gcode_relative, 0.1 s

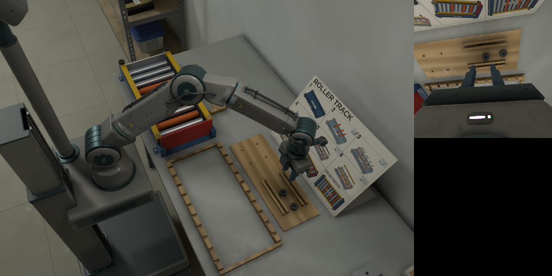R 603 -308 932, 0 1 -100, -2 -100 -1, 33. Base. Camera 86 -785 1967, 25 56 -79, 91 -41 0

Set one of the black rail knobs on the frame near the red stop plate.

G91 G1 X0.0 Y-1.8 Z-6.5 A0.0 B-0.2 C0.6 S33.2
